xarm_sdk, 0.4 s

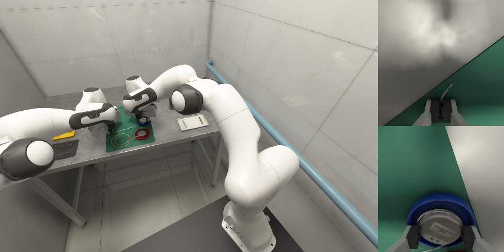R 780 -147 27, 0 0 -100, -54 -84 0, 50. L 780 59 12, 0 0 -100, 61 -79 0, 4. Camera -90 -38 719, 66 -33 -67, -45 -89 0
right.set_servo_cartesian([780.3, -147.1, 27.1, 180.0, -0.1, -32.7])
right.set_gripper_position(534)
left.set_servo_cartesian([779.7, 58.9, 12.3, -180.0, 0.0, 37.8])
left.set_gripper_position(42)

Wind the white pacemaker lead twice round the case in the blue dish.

right.set_servo_cartesian([779.8, -146.6, 27.1, 180.0, -0.2, 7.1])
right.set_gripper_position(429)
left.set_servo_cartesian([780.3, 52.0, 11.3, -180.0, 0.0, 43.2])
left.set_gripper_position(74)
